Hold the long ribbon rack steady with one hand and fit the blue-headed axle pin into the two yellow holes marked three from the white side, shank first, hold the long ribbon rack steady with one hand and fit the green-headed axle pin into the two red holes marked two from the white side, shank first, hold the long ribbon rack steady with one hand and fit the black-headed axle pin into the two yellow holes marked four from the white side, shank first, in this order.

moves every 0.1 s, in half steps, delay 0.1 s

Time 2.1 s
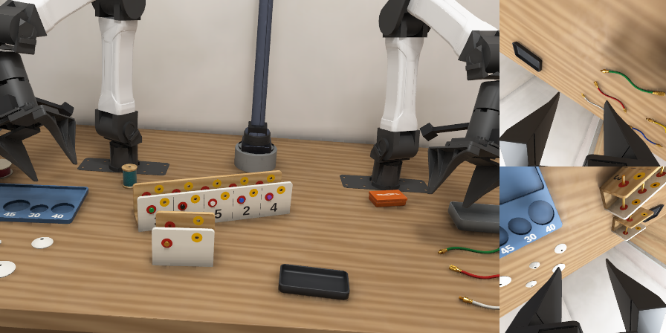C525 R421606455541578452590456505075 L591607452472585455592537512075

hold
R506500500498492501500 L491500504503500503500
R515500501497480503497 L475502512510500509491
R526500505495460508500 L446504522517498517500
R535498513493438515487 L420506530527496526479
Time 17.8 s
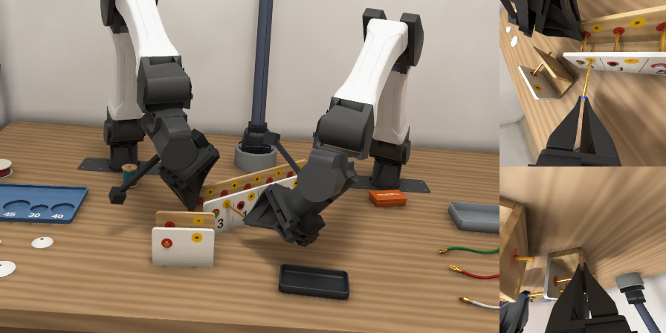C525 R479626466543583535438499579006 L504620449435576511568551553008

L481492524
L483492523
L484494525
L487496522498500501500
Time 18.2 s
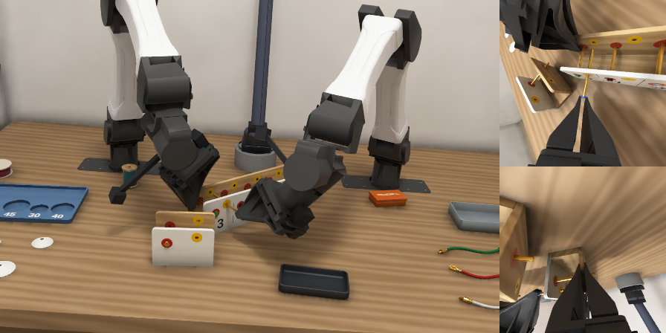C525 R479626466543583535438499579006 L501620453436576511568550553008

L490496519
L494498513503504501500
L495498510505508502500
L495496510505502502500
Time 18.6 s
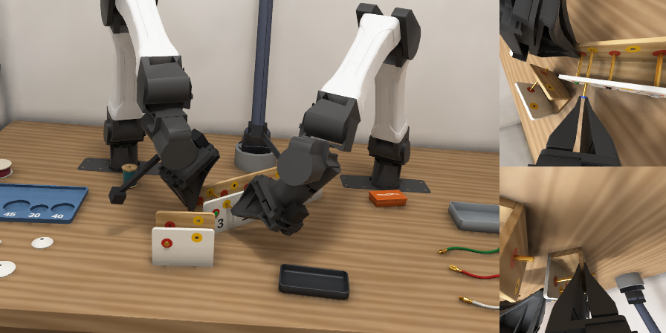C525 R479626466543583535438499579006 L499620455435575511568551552008

L495494515503496501500
L497492514499498498500
L495488515495502498500
L491494521502504499500
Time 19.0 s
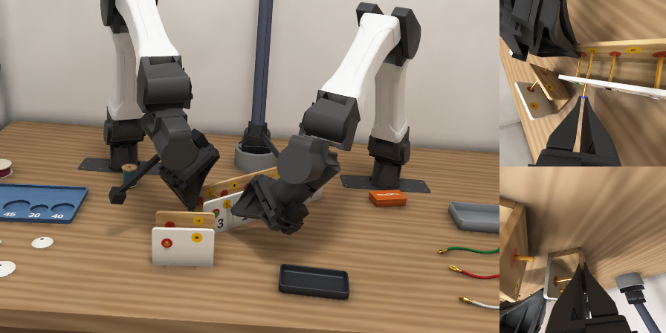C525 R479626466543583535438499579006 L499620456435576510568551553008

L487500526508504503500
L487496526
L487490526506504504500
L485490527503504503500
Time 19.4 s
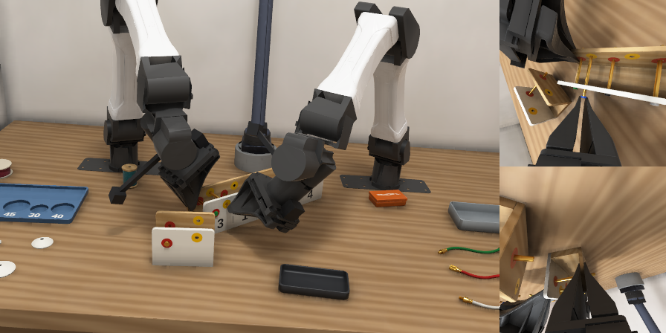C525 R479626466543583535438499579006 L498620457435575511568551553008

L483492530
L483490530
L488490526
L491490523505504502500
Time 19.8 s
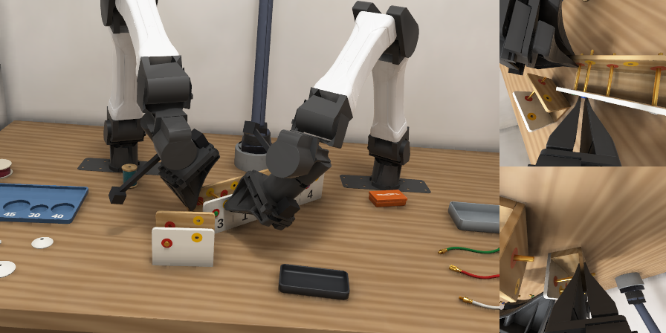C525 R479626466543584535438499579006 L496620460435576511568551553008

L491490523505504502500
hold
hold
L491490523505504502513
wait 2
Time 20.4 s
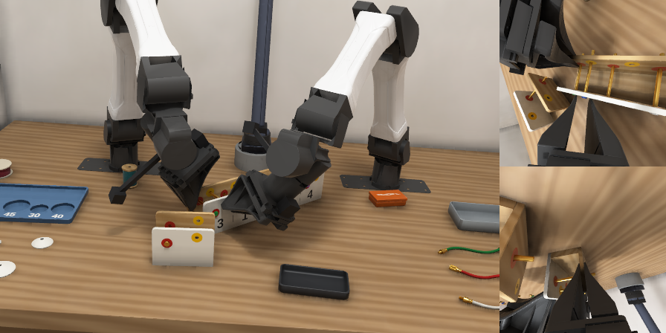C525 R479626466542584535438499579006 L496620459435575511568551553021

hold
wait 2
L501492504503502501500
L507494485501500502500
L506496470496500506500
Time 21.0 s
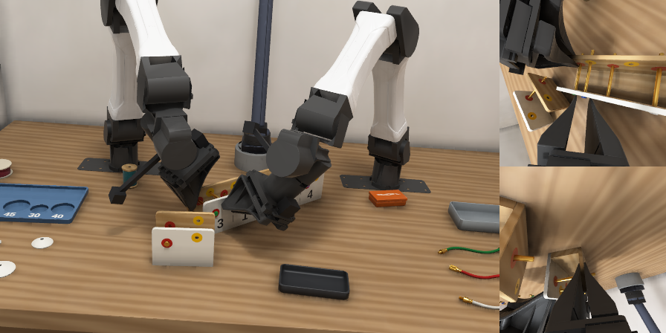C525 R479626466542584535438499579006 L496620459436576511568550553021

L497502463493502509500
L487518471493502511500
L477528485495502510500
L477520496495500508500
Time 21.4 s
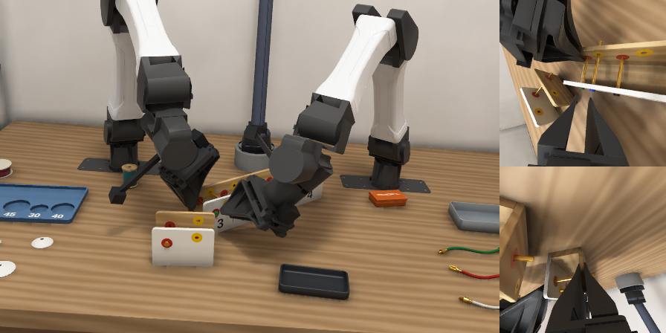C525 R479626466542584535438499579006 L495621454432573508566556550021

L482512505495498504500
L485506516496500501500
L490502519
L490496514
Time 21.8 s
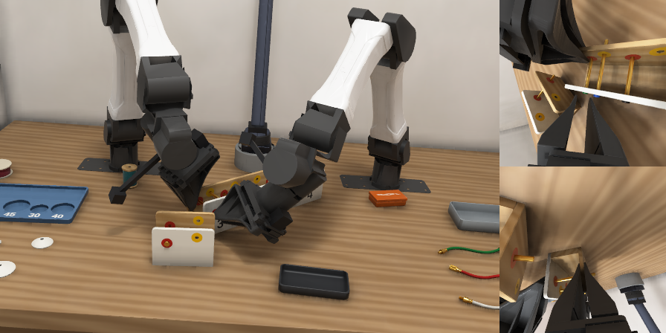C525 R479626466542584535438499579006 L492623455430571506564559548021

L492490507499500503500
L493488505
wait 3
L494490507498500501480
hold
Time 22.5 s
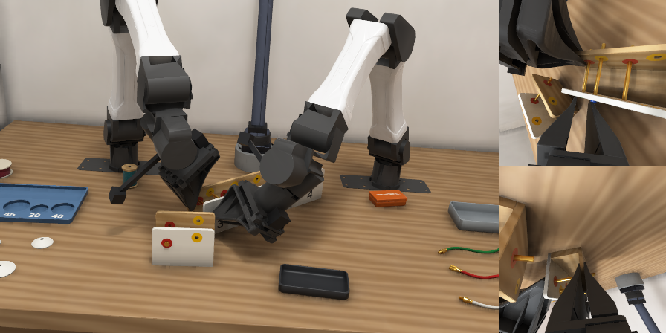C525 R479626466542584535438499579006 L491623456430571506564559549021

hold
L495488510
hold
hold
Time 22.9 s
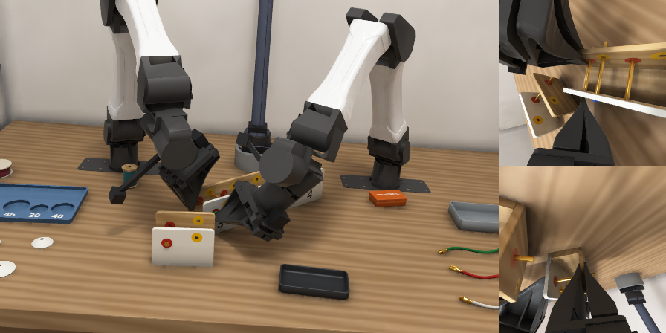C525 R479626466542584535438498579006 L491623455430572505564559549000

L500488504493496498520
L503488497485488493500
L503488497484486491500
L502488499487490494500
L501492502492494497500
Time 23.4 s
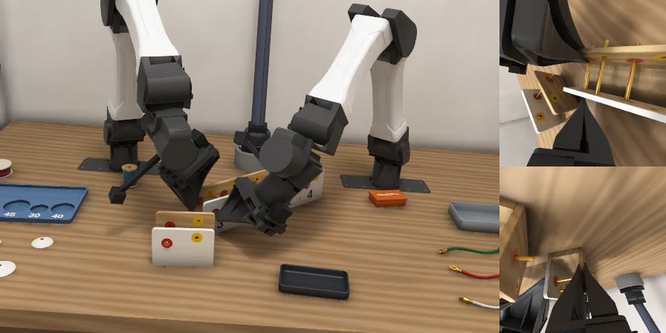C525 R479626466542584535438498579006 L492623455433574497564560548000

L498494505
L495492508498500501500
L493490511
hold
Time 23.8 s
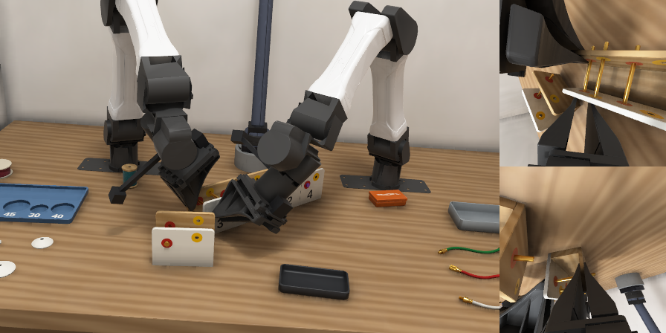C525 R479626466542584535438498579006 L491623456435576494565559548020

L496490506
hold
hold
L496490506499500503480
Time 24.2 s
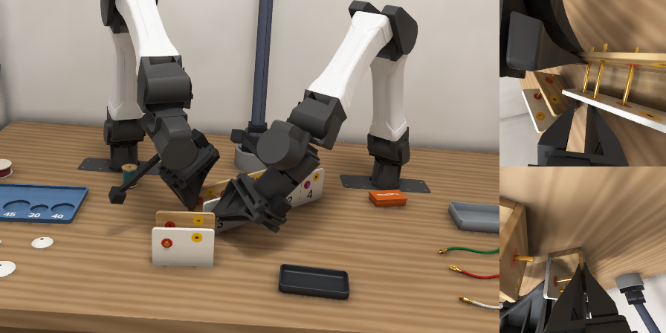C525 R479626466542584535438498579006 L491623456435576494565559548020

hold
hold
L496492506
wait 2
R417564489495498549500 L505494485496496500500
R412562499498496552500 L516496468493494498500
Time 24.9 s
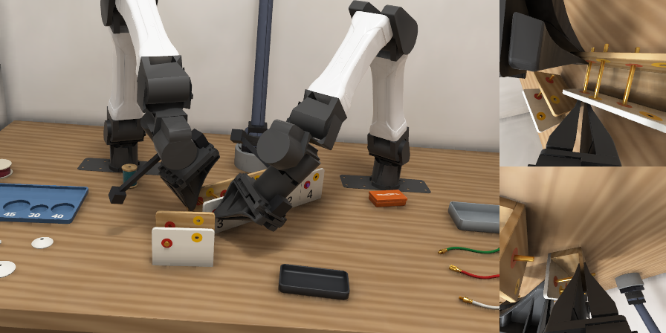C525 R479626466542584535438498579006 L492623456435576493564559549008

R410562500500496551500 L516498468495496498500
L516500468497496499500
L515500466
L518500463
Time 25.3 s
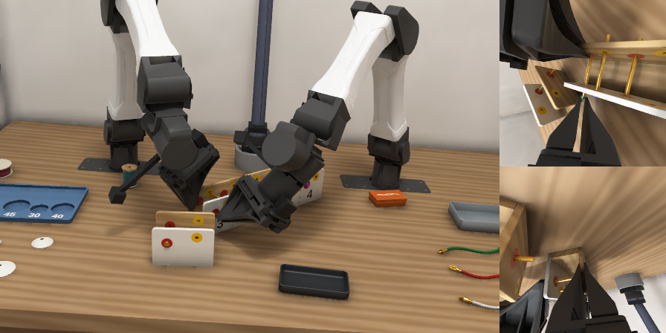C525 R479626467542584535438498578006 L494623453435576492564559549008

L516500468497498499500
L514498475501502502500
L514498475
L517500470
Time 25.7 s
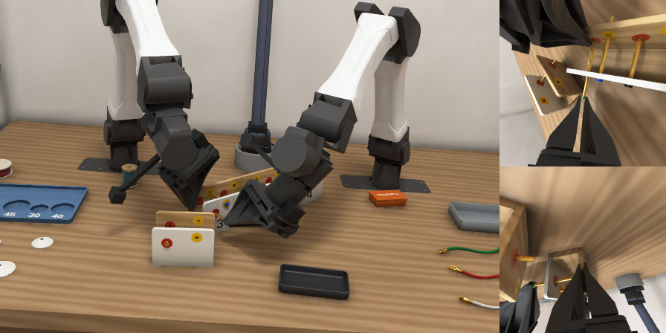C525 R479626467542584535438498578006 L497623449435576493564559549008

L518500468
L516500468
L513500474
L509500479501500502500
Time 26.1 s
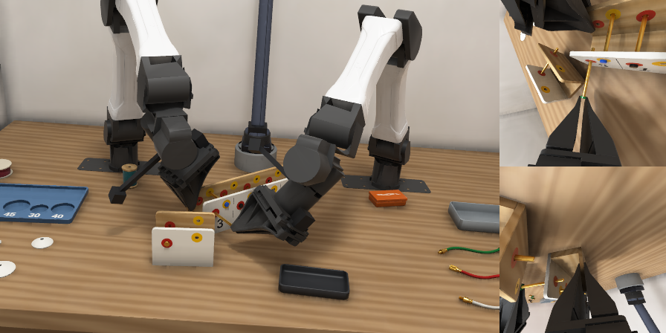C525 R479626467542584535438498578006 L500623444435576493564559549008

L505500485
hold
hold
hold
R418564488495500549500 L503500486
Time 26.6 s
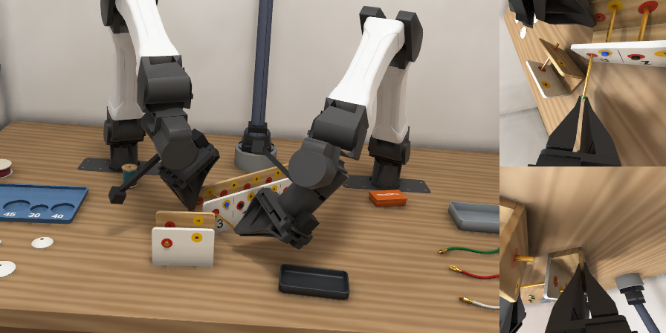C525 R479626467542584535438498578006 L501623443435576494564559549008

R423564478492500546500 L507500480
R423564478 L514498475
L516496475
L516494485
